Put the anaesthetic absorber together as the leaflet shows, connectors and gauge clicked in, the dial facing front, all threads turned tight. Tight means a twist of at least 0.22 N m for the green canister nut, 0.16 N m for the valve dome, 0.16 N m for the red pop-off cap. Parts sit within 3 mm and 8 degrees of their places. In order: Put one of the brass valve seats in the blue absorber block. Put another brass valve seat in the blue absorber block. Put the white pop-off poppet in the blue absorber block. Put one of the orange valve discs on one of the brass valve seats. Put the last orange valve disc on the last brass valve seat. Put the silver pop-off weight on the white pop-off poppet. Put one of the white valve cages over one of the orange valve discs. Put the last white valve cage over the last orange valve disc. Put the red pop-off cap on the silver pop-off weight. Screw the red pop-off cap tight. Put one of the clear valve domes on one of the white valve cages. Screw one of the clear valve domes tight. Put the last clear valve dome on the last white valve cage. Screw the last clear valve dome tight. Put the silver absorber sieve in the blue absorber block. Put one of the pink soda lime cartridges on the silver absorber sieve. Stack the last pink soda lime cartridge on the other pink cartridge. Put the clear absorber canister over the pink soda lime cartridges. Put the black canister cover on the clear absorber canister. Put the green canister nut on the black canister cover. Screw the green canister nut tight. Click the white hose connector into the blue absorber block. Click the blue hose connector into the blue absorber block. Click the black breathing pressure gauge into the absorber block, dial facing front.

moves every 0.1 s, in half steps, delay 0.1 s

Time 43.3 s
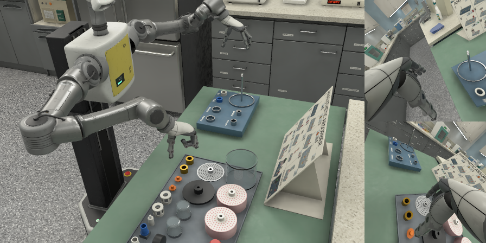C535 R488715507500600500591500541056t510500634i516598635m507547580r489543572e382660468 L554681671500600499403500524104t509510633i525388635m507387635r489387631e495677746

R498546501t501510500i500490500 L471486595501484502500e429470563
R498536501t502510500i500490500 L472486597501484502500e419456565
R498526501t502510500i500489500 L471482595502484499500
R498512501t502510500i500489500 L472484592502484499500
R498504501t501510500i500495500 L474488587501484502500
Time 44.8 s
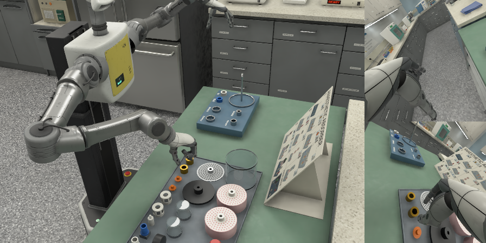C535 R488724507500600500591500541020t514525635i516576636m507547581r489544571e383666468 L541674719499600500400499496104t509510633i525388635m507387635r489387631e461673767

hold
hold
L496496500
hold
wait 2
R495516504
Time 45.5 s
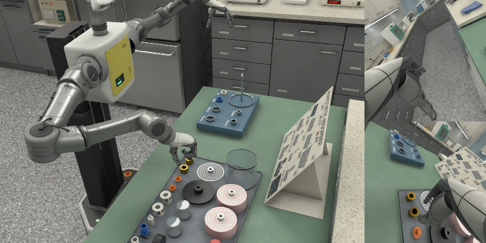C535 R488724507500600500591500541020t514525635i516576636m507547581r489544571e383666468 L541674719499600500400499496104t509510633i525388635m507387635r489387631e461673767

R491534508
R491538508
R494534507
R495528504
R496520502
